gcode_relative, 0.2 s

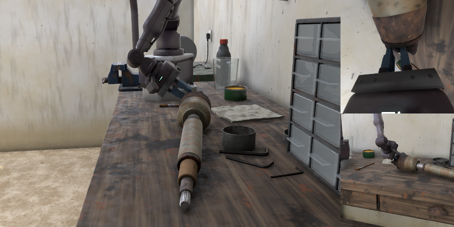R 229 -359 976, 74 33 -58, -57 -14 -81, 17. Camera 626 -1290 1169, -42 87 -25, 90 43 -2

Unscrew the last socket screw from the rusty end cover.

G91 G1 X-0.1 Y-0.2 Z-0.2 A-1.7 B4.8 C0.4 S0.0
